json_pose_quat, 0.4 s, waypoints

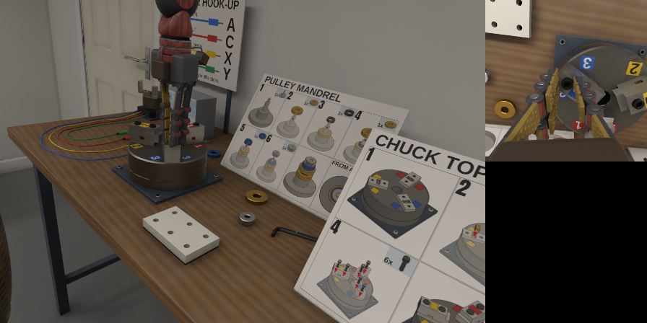R 447 -292 151, 0 1 -100, 23 97 1, 21. Camera -149 -656 408, 87 28 -41, 35 -93 11
{"arm": {"position": [0.447, -0.292, 0.151], "rotation": [0.001, -0.117, -0.993, -0.003], "gripper": 0.021}}

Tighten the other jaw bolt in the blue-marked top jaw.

{"arm": {"position": [0.446, -0.292, 0.150], "rotation": [0.003, 0.316, -0.949, -0.003], "gripper": 0.022}}
